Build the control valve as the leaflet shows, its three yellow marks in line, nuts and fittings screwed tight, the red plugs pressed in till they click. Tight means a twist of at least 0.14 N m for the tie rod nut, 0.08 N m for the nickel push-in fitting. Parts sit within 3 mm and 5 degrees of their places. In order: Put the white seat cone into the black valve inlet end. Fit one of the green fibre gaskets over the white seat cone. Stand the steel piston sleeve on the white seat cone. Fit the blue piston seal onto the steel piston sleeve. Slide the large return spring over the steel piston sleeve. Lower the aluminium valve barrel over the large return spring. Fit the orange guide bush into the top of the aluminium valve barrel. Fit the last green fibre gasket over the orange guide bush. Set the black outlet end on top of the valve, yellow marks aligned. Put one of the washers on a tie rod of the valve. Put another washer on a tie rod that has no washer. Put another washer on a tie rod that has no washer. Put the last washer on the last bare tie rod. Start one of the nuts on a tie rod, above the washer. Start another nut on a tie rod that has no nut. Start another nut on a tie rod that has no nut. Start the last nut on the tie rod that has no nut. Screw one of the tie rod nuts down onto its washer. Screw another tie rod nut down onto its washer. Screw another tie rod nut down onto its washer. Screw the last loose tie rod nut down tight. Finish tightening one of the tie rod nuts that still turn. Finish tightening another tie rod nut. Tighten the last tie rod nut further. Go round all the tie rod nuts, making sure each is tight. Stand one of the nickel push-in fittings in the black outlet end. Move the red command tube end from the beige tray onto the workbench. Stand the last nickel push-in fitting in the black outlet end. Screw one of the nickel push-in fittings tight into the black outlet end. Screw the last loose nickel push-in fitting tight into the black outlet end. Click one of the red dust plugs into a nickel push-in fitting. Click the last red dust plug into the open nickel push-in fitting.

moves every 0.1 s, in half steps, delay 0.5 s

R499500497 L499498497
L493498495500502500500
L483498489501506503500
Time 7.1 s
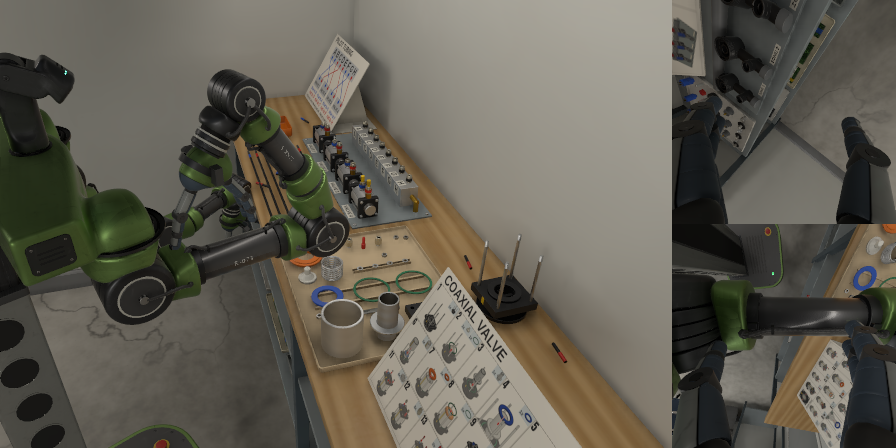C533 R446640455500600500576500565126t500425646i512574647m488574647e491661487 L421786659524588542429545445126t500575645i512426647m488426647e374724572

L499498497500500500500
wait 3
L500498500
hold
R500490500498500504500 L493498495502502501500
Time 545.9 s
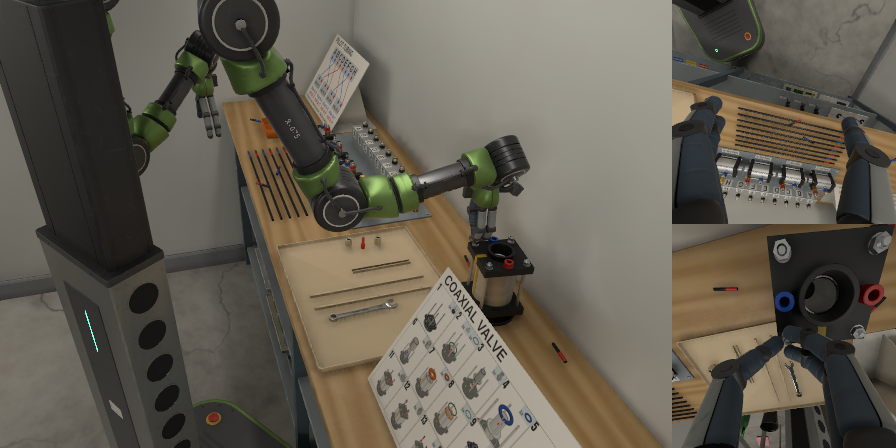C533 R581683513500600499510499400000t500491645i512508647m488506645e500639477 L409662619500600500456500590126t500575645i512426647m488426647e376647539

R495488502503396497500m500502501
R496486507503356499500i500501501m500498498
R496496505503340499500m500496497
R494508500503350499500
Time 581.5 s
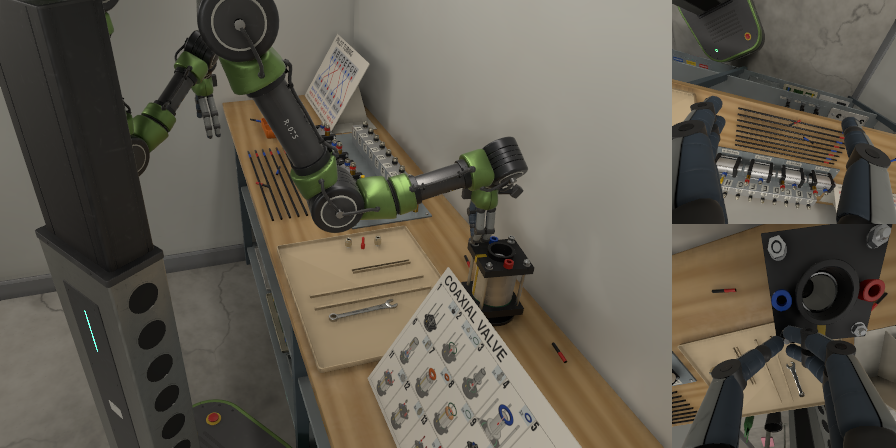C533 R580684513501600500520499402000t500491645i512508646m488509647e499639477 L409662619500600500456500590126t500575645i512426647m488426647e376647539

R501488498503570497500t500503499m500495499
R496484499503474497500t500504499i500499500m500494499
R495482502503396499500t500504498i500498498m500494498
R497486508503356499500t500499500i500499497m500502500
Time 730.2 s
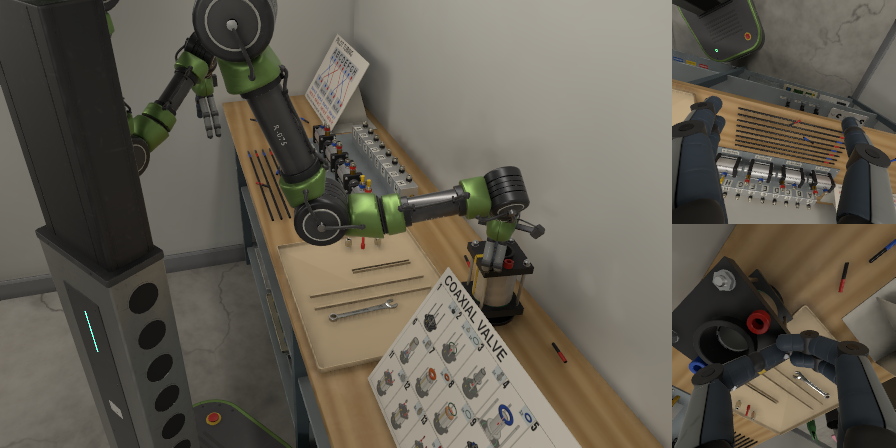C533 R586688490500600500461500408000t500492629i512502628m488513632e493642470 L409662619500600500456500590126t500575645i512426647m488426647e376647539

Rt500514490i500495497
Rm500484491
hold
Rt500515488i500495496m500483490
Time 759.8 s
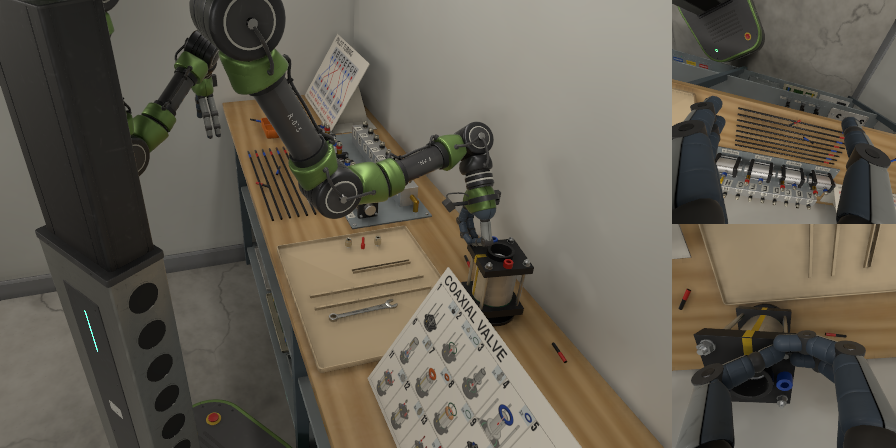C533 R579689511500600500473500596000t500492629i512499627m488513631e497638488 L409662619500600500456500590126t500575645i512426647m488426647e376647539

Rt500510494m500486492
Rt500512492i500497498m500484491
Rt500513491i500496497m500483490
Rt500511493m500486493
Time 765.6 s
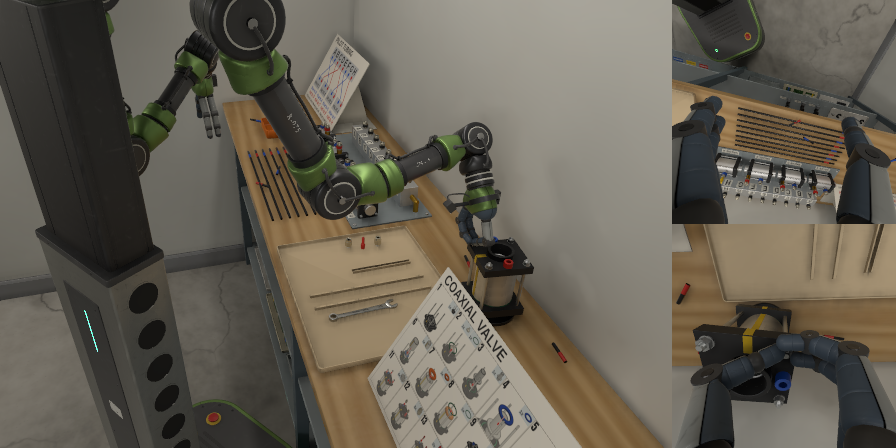C533 R579689511500600500469500595000t500492629i512502628m488513631e496639487 L409662619500600500456500590126t500575645i512426647m488426647e376647539

Rt500515488m500482489
R498498499500502500500t500515489i500494496
R497498501500512500500
R497498501500520500500
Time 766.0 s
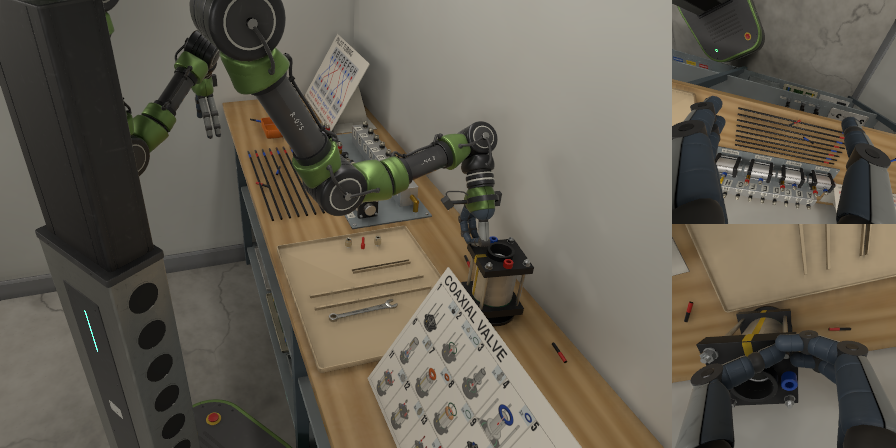C533 R579689511500600500483500599000t500492629i512501627m488513631e499637488 L409662619500600500456500590126t500575645i512426647m488426647e376647539

R497498501500520500500
hold
Rt500514490i500495497m500483490
Rt500516489i500494496m500482489
hold
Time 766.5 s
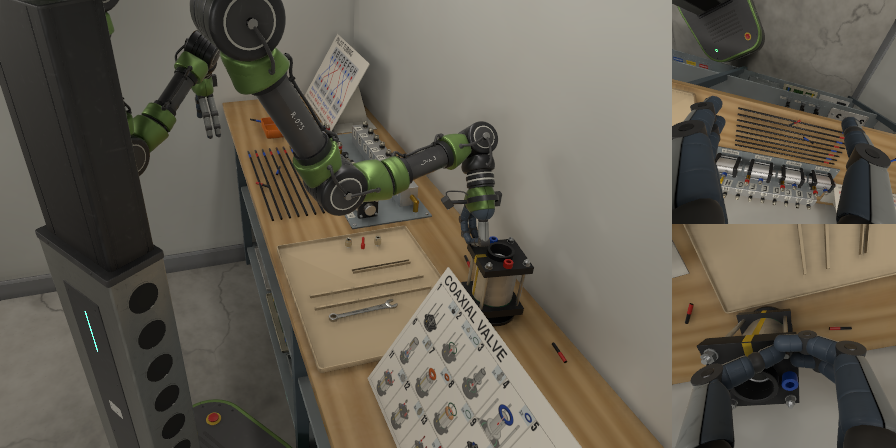C533 R579689511500600500486500599000t500492628i512500627m488513631e499637489 L409662619500600500456500590126t500575645i512426647m488426647e376647539

Rm500481489
Rt500512492i500496497m500485492
R498500499500494500500t500504498i500498499m500495498
R498500499500486500500t500499500i500501500m500501500
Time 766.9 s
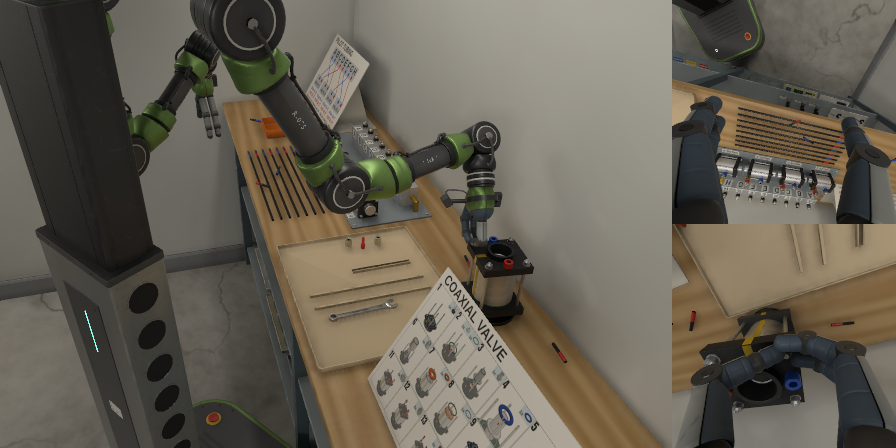C533 R579689511500600500493500600000t500492628i512500627m488513631e501636489 L409662619500600500456500590126t500575645i512426647m488426647e376647539

R499500497500472500500t500498500i500502500m500502500
R499498496500456500500t500496500i500504500m500504500
R500498494500432500500t500494500i500511501m500505500
R501496492500412500500t500494500i500511502m500502499
R503496491500396500500i500510503m500498500
R506494489499390497500t500498501
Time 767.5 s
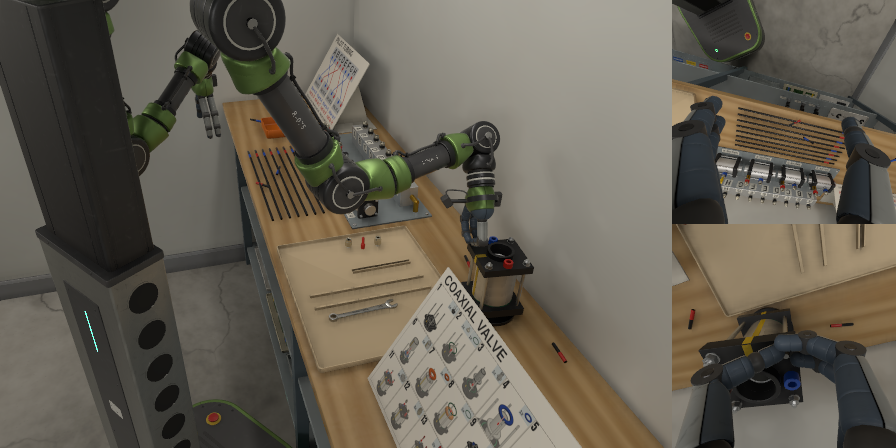C533 R579689511500600500489500599000t500492629i512500628m488513631e500636489 L409662619500600500456500590126t500575645i512426647m488426647e376647539

R504496493499386497500m500498500
R504500495499392497500
R501502498501420498500
Ri500501500
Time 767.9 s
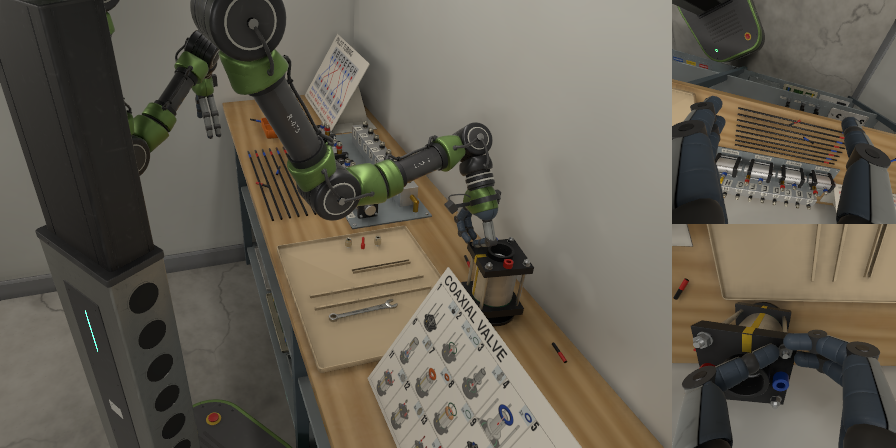C533 R579689511499600501455499589011t500486629i512510629m488517631e496639487 L409662619500600500456500590126t500575645i512426647m488426647e376647539

R499500497501480498500
R499498497
hold
hold
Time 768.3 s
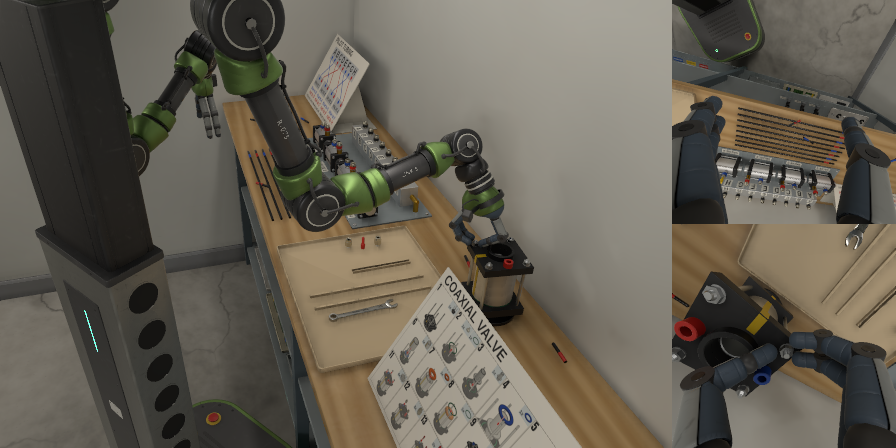C533 R580688510499600500417499555013t500485630i512514630m488515631e489642482 L409662619500600500456500590126t500575645i512426647m488426647e376647539

hold
hold
hold
Rt500505500i500495500m500495500
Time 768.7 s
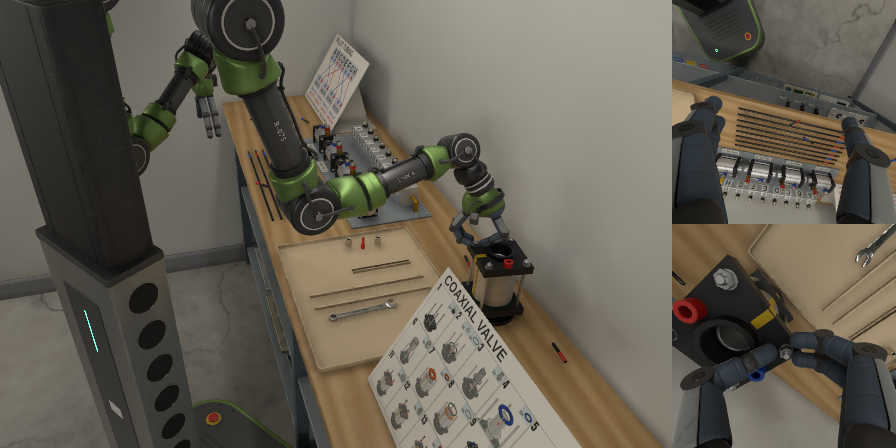C533 R580689510500600500407500537013t500485630i512514630m488515631e486643480 L409662619500600500456500590126t500575645i512426647m488426647e376647539

hold
Rt500505500m500495500
Rt500505500i500495500m500500499
Rt500505500i500495500
Rt500505500i500495500
R498498499500508500500t500503498i500499499m500496499
R496498501500522500500t500507494i500496497m500491496
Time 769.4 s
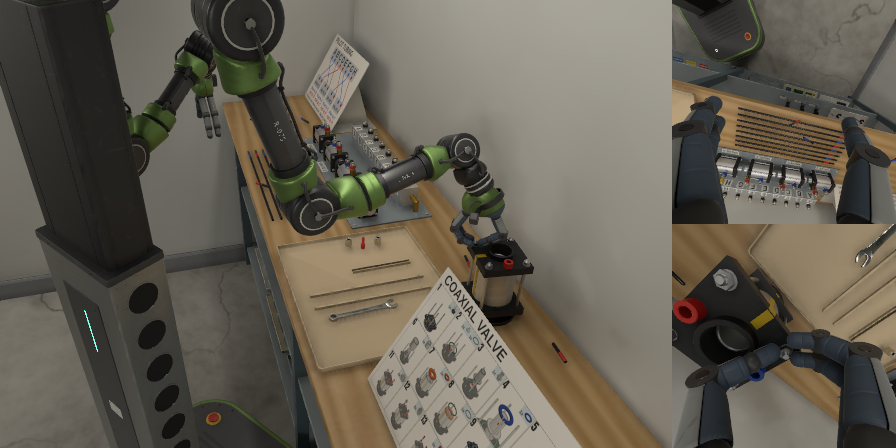C533 R580689510500600500407500537006t500489630i512511630m488513631e486643480 L409662619500600500456500590126t500575645i512426647m488426647e376647539

R496498501500534500500t500512489i500492494m500486493
R496500501500544500500t500511491i500494496m500488494
R496498501500540500500t500508494i500498499m500490496
R496498501t500509493i500499499m500489495
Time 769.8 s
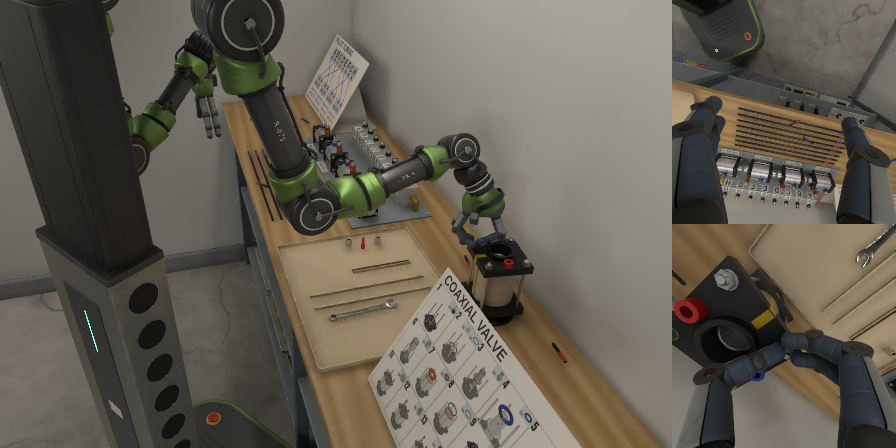C533 R581689510500600500407500537000t500493630i512506631m488514631e486643480 L409662619500600500456500590126t500575645i512426647m488426647e376647539

Rt500511492i500497498m500487494
Rt500513490i500496497m500486493
Rt500514489i500494496m500485492
Rt500516488i500494496m500483491
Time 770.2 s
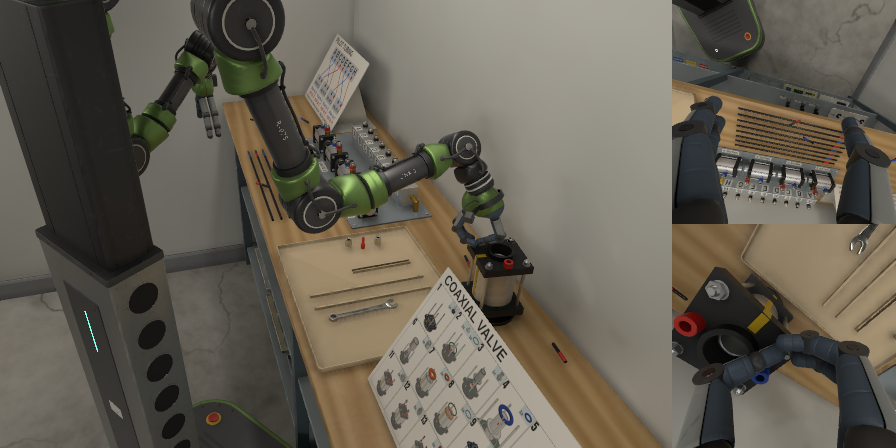C533 R580689510500600500415500552000t500493629i512502627m488514631e487643481 L409662619500600500456500590126t500575645i512426647m488426647e376647539

Rt500516487i500493496
R497498501501506498500t500517487m500482490
R497498501501512498500
R497498501500516500500
hold
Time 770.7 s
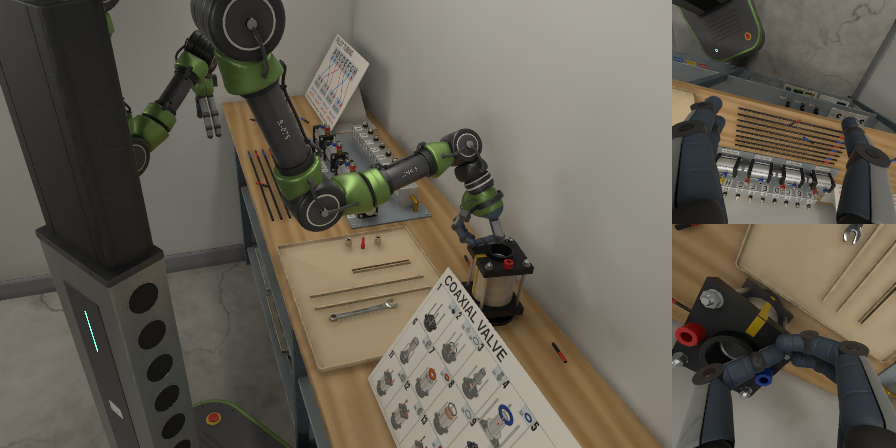C533 R580689510500600500420500559000t500493629i512501627m488514631e489642482 L409662619500600500456500590126t500575645i512426647m488426647e376647539

hold
hold
hold
R497498501501516498500
R496498501501530498500
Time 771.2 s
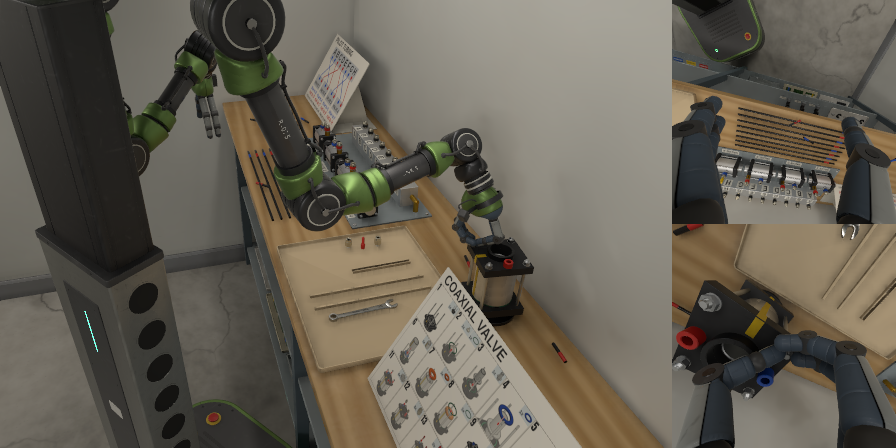C533 R580689510500600500423500564000t500493629i512500627m488514631e489642483 L409662619500600500456500590126t500575645i512426647m488426647e376647539

R496498501500530500500
R497498501
hold
hold
hold
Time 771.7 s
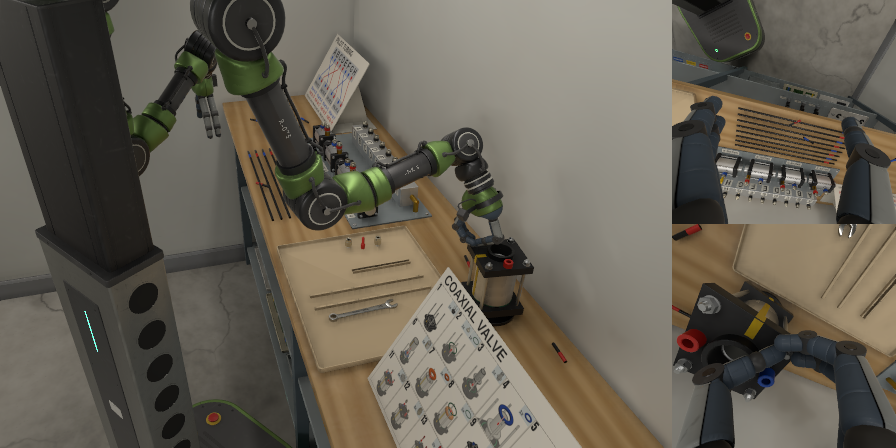C533 R580689510500600500425500566000t500493629i512500627m488514631e490642483 L409662619500600500456500590126t500575645i512426647m488426647e376647539

hold
R497498501498514499500
R497498501498528499500
R497498503500540500500
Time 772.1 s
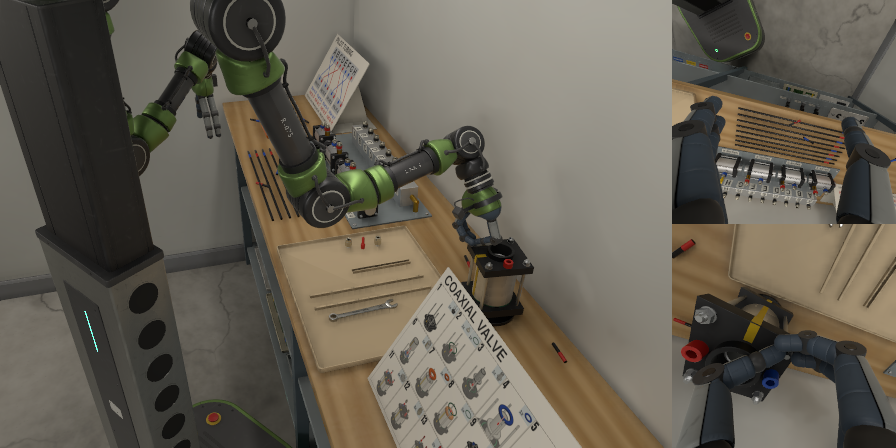C533 R580689510500600500434499575000t500493629i512500627m488514631e491641484 L409662619500600500456500590126t500575645i512426647m488426647e376647539

R497498503500542500500
R497498503500532500500
hold
hold
hold
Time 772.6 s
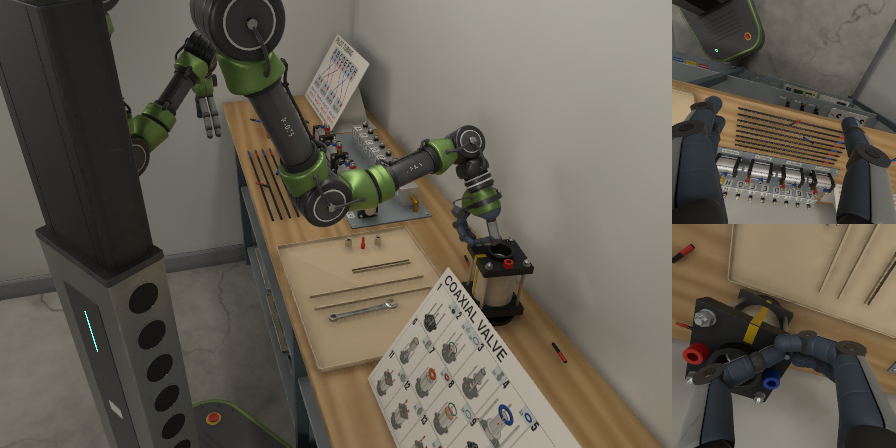C533 R579689510500600500438500578000t500493629i512500627m488514631e492641485 L409662619500600500456500590126t500575645i512426647m488426647e376647539

Rt500516488m500481489
hold
R497498501500502500500
R497498501500510500500
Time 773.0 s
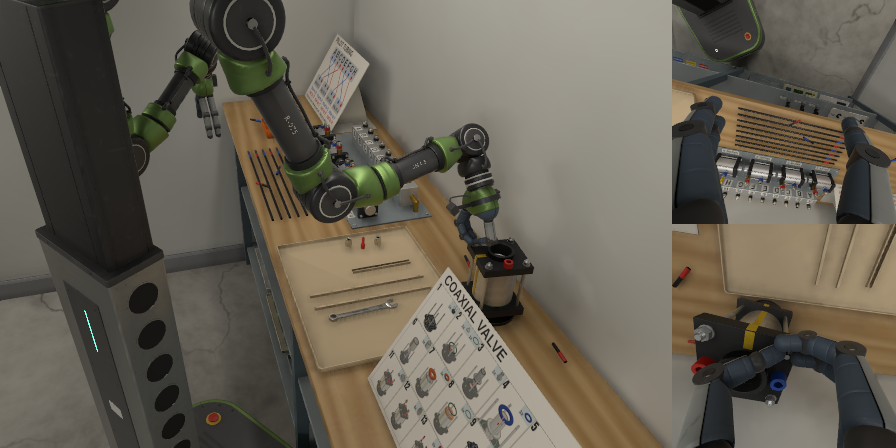C533 R579689510500600500453500588000t500493629i512500627m488514631e494640486 L409662619500600500456500590126t500575645i512426647m488426647e376647539

R497498501500518500500
R497498501500518500500
hold
hold
hold
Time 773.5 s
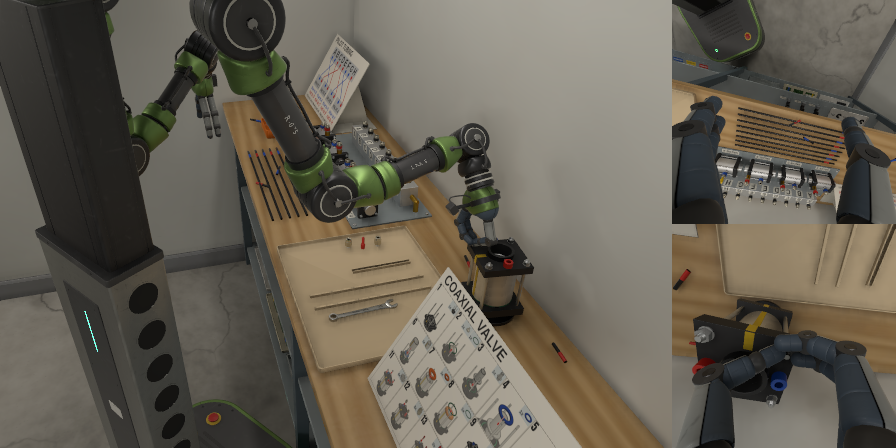C533 R579689510500600500454500589000t500493629i512500627m488514631e495640486 L409662619500600500456500590126t500575645i512426647m488426647e376647539

hold
R497498501500510500500
R497498501500518500500
R497498501500526500500
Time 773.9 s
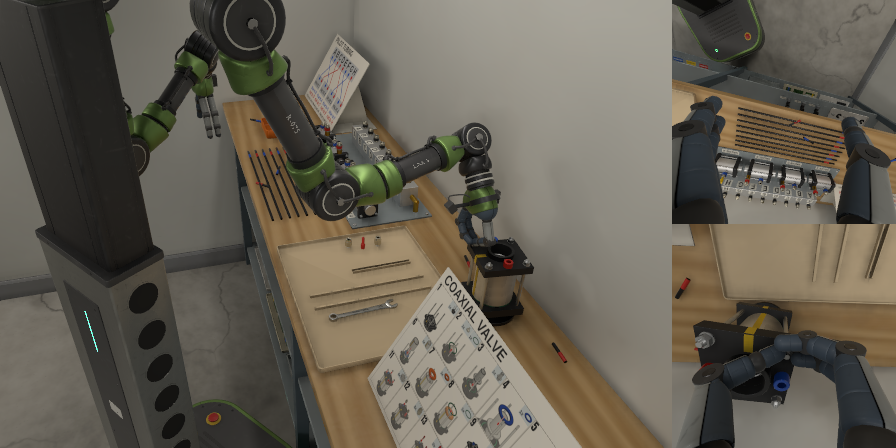C533 R579689510500600500461500592000t500493629i512500627m488514631e496639487 L409662619500600500456500590126t500575645i512426647m488426647e376647539

R497498501500528500500
hold
hold
hold
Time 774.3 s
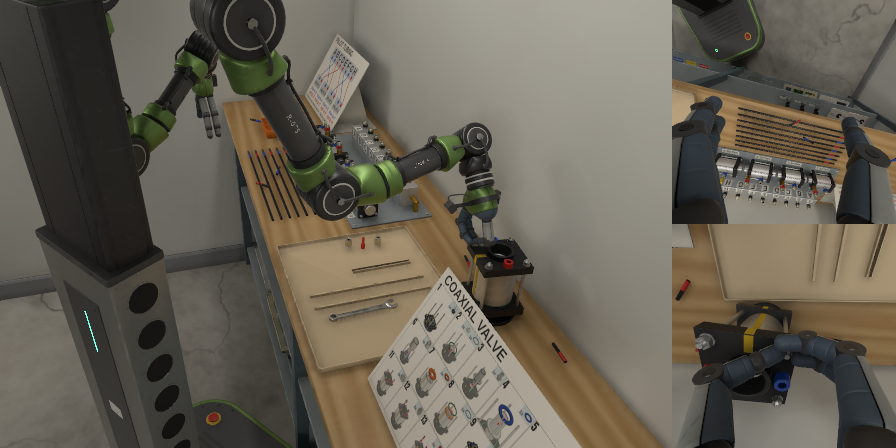C533 R579689510500600500463500593000t500493629i512500627m488514631e496639487 L409662619500600500456500590126t500575645i512426647m488426647e376647539

hold
hold
Rt500508495i500497498m500489495
Rt500499500i500499500m500499500
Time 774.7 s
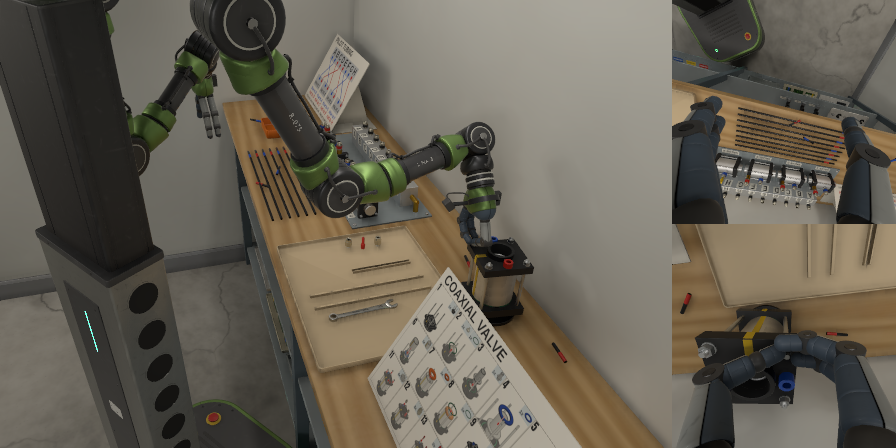C533 R579689511500600500475500597000t500493629i512500627m488514631e498638488 L409662619500600500456500590126t500575645i512426647m488426647e376647539

Rt500498500i500502500m500501500
Rt500497500i500503500m500503500
R498500499t500495500i500505500m500505500
Rt500494500i500511502
Rt500495500i500511502m500500499
Ri500509502m500497499
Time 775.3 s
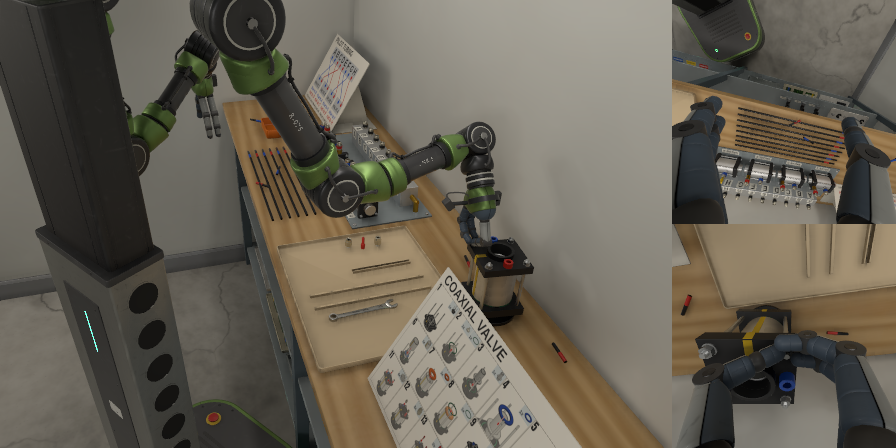C533 R579689511500600500476499597000t500493629i512500627m488514631e498638488 L409662619500600500456500590126t500575645i512426647m488426647e376647539

hold
Rt500499500i500502501m500498500
R498494499
R498490499
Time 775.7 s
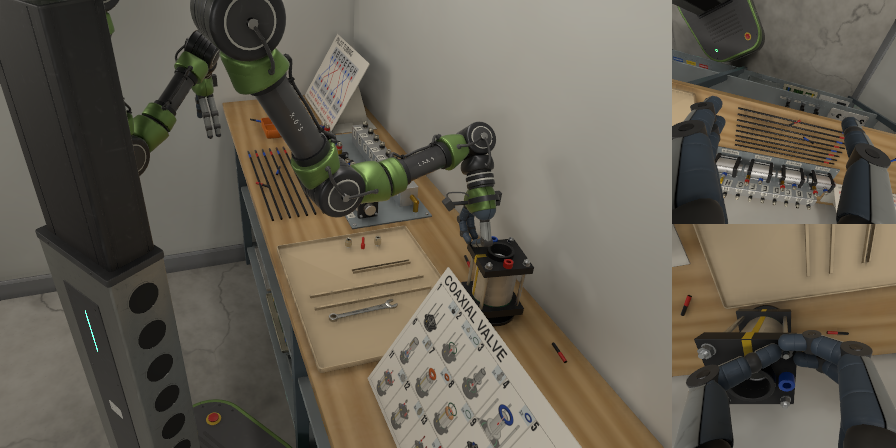C533 R579689511500600500476500597004t500489629i512504628m488517631e498638488 L409662619500600500456500590126t500575645i512426647m488426647e376647539

R499480497502506494500
R502468494504514489500
R504464493507526479500
R506468489512536470500
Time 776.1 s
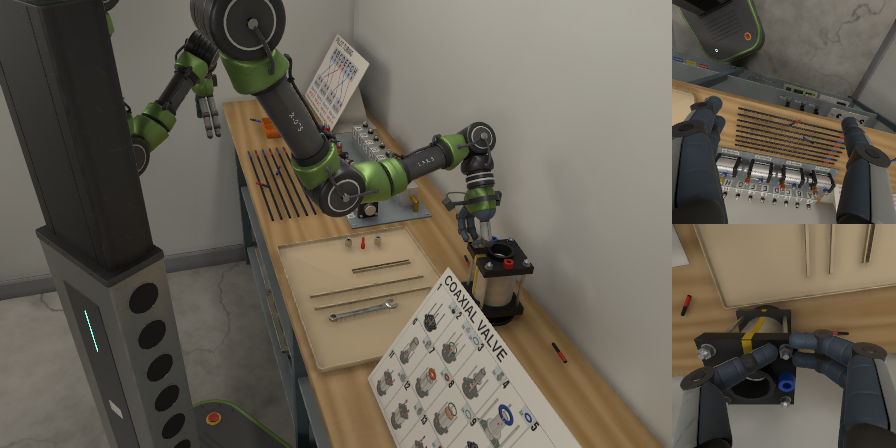C533 R579689511500600500476500597012t500485629i512514630m488515630e498638488 L409662619500600500456500590126t500575645i512426647m488426647e376647539

R508474488519542464500
R508480488522544461500
R511484487523546464500
R513486487524548466500
